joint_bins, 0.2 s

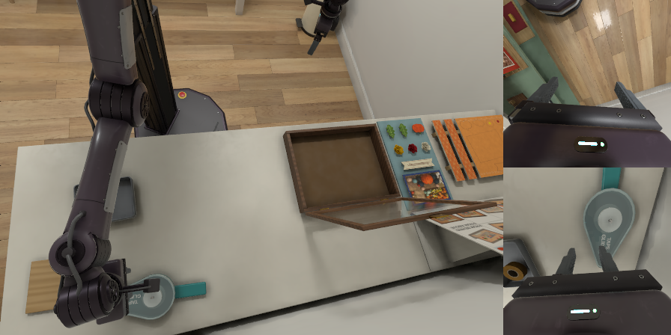R joints 6 24 75 64 -22 -89 95, 215 -708 76, 0 -1 -100, 51 -86 1, 44. L joints 6 1 10 84 -5 -90 -5, 480 286 48, 0 0 -100, 0 100 0, 110. Torso joints 871. Base. Camera 365 -578 777, 6 35 -94, 94 31 17

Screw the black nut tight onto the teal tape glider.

119 120 149 140 94 125 83 103 128 128 128 128 128 128 128 255 128 128 128 128
